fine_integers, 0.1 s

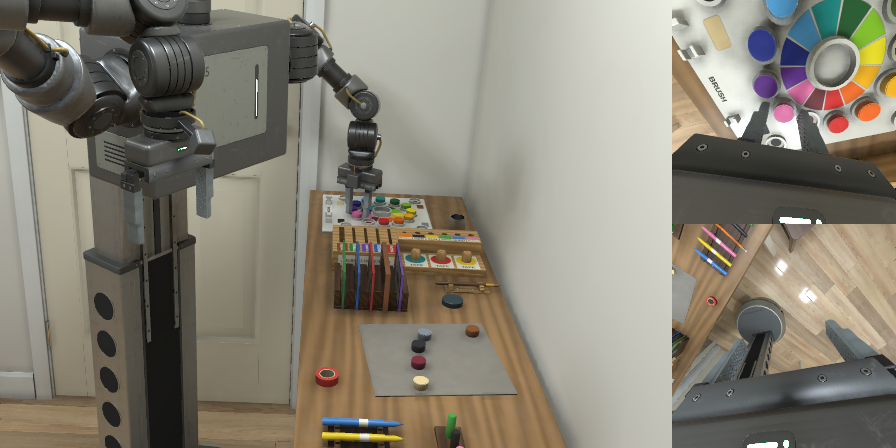R 360 -348 406, 0 0 -100, 0 -100 0, 110. L 12 630 31, 0 0 -100, 99 14 0, 40. Base. Camera 1106 -1029 833, -53 75 -39, 81 59 5
36047,-34845,40574,-31415,6,2,11000,1204,62956,3114,20624,23673,-17,4011,0,0,0

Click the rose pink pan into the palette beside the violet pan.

36065,-34857,40561,-31416,7,1,11000,1207,62961,3202,20624,23676,-5,4017,2,2,0
